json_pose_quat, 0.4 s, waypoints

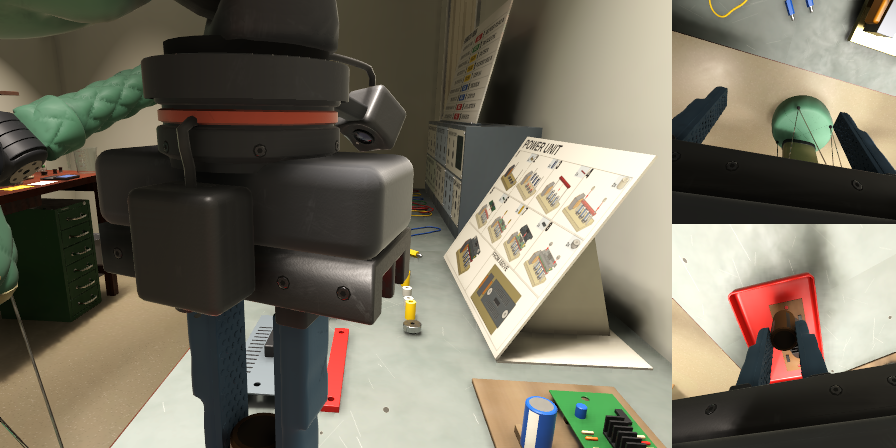R 803 -547 972, 0 1 -100, 94 -35 -1, 24. L 671 306 1092, 0 1 -100, 0 -100 -1, 110. Camera 841 -711 1107, -4 97 -24, 100 4 1
{"right": {"position": [0.803, -0.547, 0.972], "rotation": [0.004, -0.821, -0.571, 0.000], "gripper": 0.024}, "left": {"position": [0.671, 0.306, 1.092], "rotation": [0.006, -1.000, 0.000, 0.001], "gripper": 0.110}}

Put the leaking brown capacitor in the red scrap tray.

{"right": {"position": [0.804, -0.550, 0.952], "rotation": [0.002, -0.822, -0.569, 0.000], "gripper": 0.000}, "left": {"rotation": [0.005, -1.000, 0.001, 0.001]}}
